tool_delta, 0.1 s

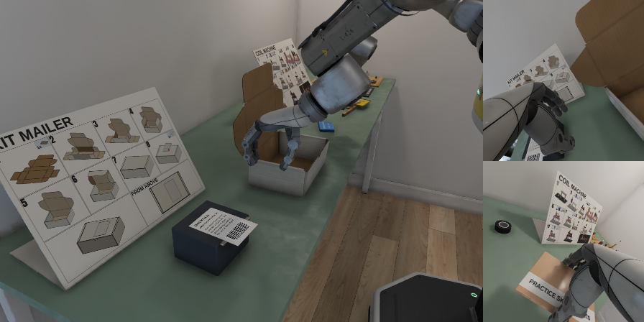R 325 375 1226, 0 100 2, -24 -2 97, 96, tips 9 -5 134, 25 109 136, 6 106 135, -11 106 131. L 61 349 703, -14 99 5, 94 15 -29, 48, tips 13 -18 134, 25 -83 135, 7 -83 135, -12 -84 131. Base. Camera 1282, 0 45 89, 100 0 0

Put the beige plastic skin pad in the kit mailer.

R536447491502501477485t499523502i500490502m500493500r500496501 L500500500t500499500i500500500m500499500r500500500 B500500500
